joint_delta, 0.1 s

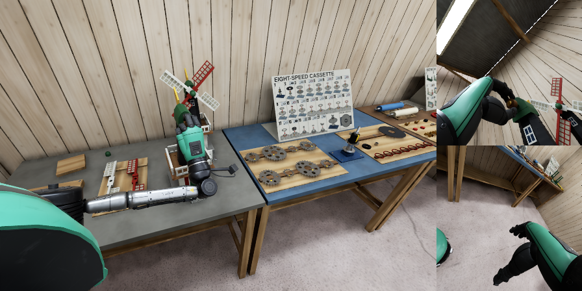R joints -58 10 37 109 76 -37 -57, 115 -449 791, 1 1 -100, 100 0 1, 96, tips 15 -12 123, 21 106 124, 4 106 125, -13 107 122, -28 104 102. L joints 32 51 -58 95 -73 -98 100, 526 397 1162, 62 78 3, 1 3 -100, 16, tips 16 -31 124, 24 -62 125, 7 -62 125, -10 -43 56, -22 -42 51. Torso joints 390. Base. Head 29 34. Camera 84 42 1466, 72 40 -58, 48 -88 -1

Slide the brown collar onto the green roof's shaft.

Rt500500500i500500500m500500500r500500500l500500500 L503500502492503506506485t503486496i499507498m499508496r500500500l501501501 B500500500
